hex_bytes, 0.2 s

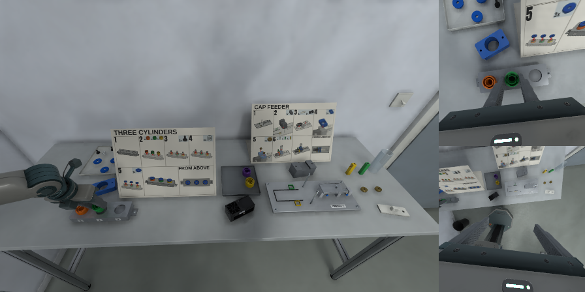R 278 -3 298, 0 100 0, 98 0 -22, 128. L -467 637 379, -1 96 29, 100 0 4, 39. Base. Camera 702, 0 66 75, 100 0 0

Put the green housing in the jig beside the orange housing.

8008008008008008000007F1802836800800800CA8800800800
